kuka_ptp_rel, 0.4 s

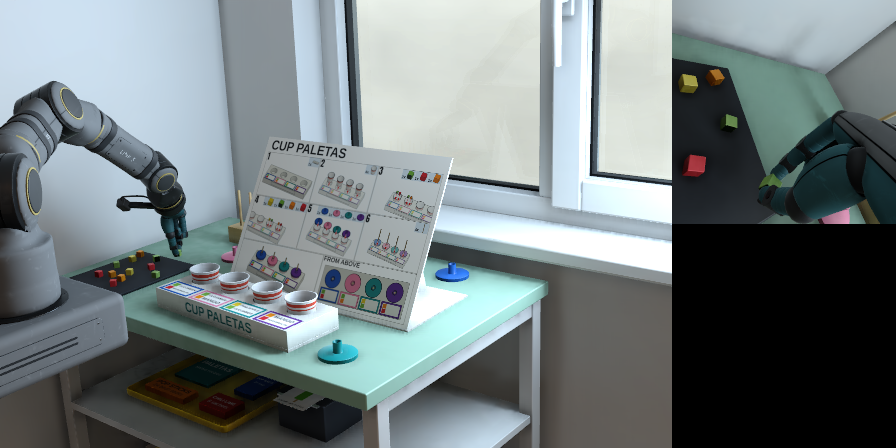R joints -42 70 -26 62 64 21 -47, 603 304 43, 1 0 -100, 84 54 1, 2, tips 13 30 104, 13 51 106, 5 37 59. Torso joints 569. Base. Camera -589 -1165 640, 72 63 -29, 64 -76 -6

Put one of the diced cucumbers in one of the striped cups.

PTP_REL {A1 -3.11, A2 -16.35, A3 -1.11, A4 25.81, A5 6.81, A6 -10.20, A7 -1.94}
GRIP(0.0)
SET_torso({t1 -1.2})
